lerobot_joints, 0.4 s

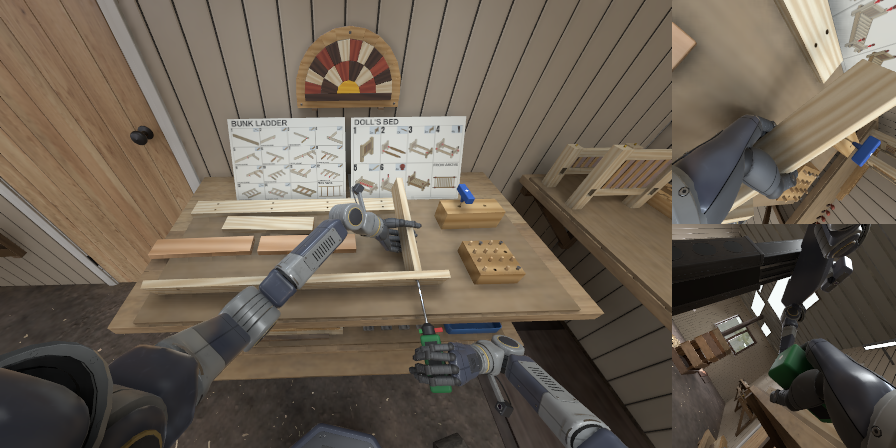R joints 67 41 -106 55 146 -109 -147, 305 -130 811, -10 94 -32, -45 24 86, 3, tips 15 26 127, 21 49 117, 5 39 112, -12 43 114, -27 54 106. L joints -1 48 -34 56 59 -54 113, 647 -120 914, 22 -98 -2, -32 -9 94, 31, tips 17 -24 122, 21 -76 124, 6 -65 123, -12 -71 120, -27 -85 108. Torso joints 552. Base. Head 10 44. Camera 116 13 1418, 71 13 -69, 18 -98 0
{"right_j1.pos": 66.8, "right_j2.pos": 40.9, "right_j3.pos": -105.9, "right_j4.pos": 55.3, "right_j5.pos": 146.1, "right_j6.pos": -108.9, "right_j7.pos": -147.5, "right_grip.pos": 4, "right_thumb_x.pos": 15.1, "right_thumb_y.pos": 25.7, "right_thumb_z.pos": 127.0, "right_index_x.pos": 21.3, "right_index_y.pos": 49.4, "right_index_z.pos": 116.7, "right_middle_x.pos": 5.0, "right_middle_y.pos": 38.9, "right_middle_z.pos": 111.8, "right_ring_x.pos": -12.3, "right_ring_y.pos": 43.3, "right_ring_z.pos": 113.9, "right_little_x.pos": -27.3, "right_little_y.pos": 54.1, "right_little_z.pos": 105.6, "left_j1.pos": -0.8, "left_j2.pos": 48.5, "left_j3.pos": -34.2, "left_j4.pos": 56.0, "left_j5.pos": 59.3, "left_j6.pos": -54.1, "left_j7.pos": 112.5, "left_grip.pos": 32, "left_thumb_x.pos": 16.7, "left_thumb_y.pos": -24.4, "left_thumb_z.pos": 121.7, "left_index_x.pos": 21.3, "left_index_y.pos": -75.6, "left_index_z.pos": 123.9, "left_middle_x.pos": 5.6, "left_middle_y.pos": -65.2, "left_middle_z.pos": 122.9, "left_ring_x.pos": -12.4, "left_ring_y.pos": -71.3, "left_ring_z.pos": 119.9, "left_little_x.pos": -27.4, "left_little_y.pos": -85.4, "left_little_z.pos": 108.2, "t1.pos": 552.5, "forward.pos": 0.0, "left.pos": 0.0, "turn_left.pos": 0.0, "pan.pos": 10.4, "tilt.pos": 43.7}

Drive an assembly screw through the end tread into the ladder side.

{"right_j1.pos": 65.1, "right_j2.pos": 41.2, "right_j3.pos": -105.0, "right_j4.pos": 54.3, "right_j5.pos": 147.0, "right_j6.pos": -109.6, "right_j7.pos": -146.9, "right_grip.pos": 0, "right_thumb_x.pos": 11.6, "right_thumb_y.pos": 46.9, "right_thumb_z.pos": 122.3, "right_index_x.pos": 19.5, "right_index_y.pos": 37.1, "right_index_z.pos": 110.3, "right_middle_x.pos": 5.0, "right_middle_y.pos": 36.7, "right_middle_z.pos": 110.5, "right_ring_x.pos": -10.1, "right_ring_y.pos": 38.5, "right_ring_z.pos": 111.2, "right_little_x.pos": -20.8, "right_little_y.pos": 44.5, "right_little_z.pos": 101.1, "left_j1.pos": -0.9, "left_j2.pos": 47.9, "left_j3.pos": -34.6, "left_j4.pos": 57.1, "left_j5.pos": 58.4, "left_j6.pos": -54.4, "left_j7.pos": 114.3, "left_grip.pos": 17, "left_thumb_x.pos": 17.6, "left_thumb_y.pos": -70.6, "left_thumb_z.pos": 100.7, "left_index_x.pos": 20.1, "left_index_y.pos": -48.3, "left_index_z.pos": 117.3, "left_middle_x.pos": 5.5, "left_middle_y.pos": -55.5, "left_middle_z.pos": 119.7, "left_ring_x.pos": -11.8, "left_ring_y.pos": -63.6, "left_ring_z.pos": 117.8, "left_little_x.pos": -28.4, "left_little_y.pos": -80.8, "left_little_z.pos": 109.2, "t1.pos": 552.7, "forward.pos": 0.0, "left.pos": 0.0, "turn_left.pos": 0.0, "pan.pos": 10.4, "tilt.pos": 43.7}
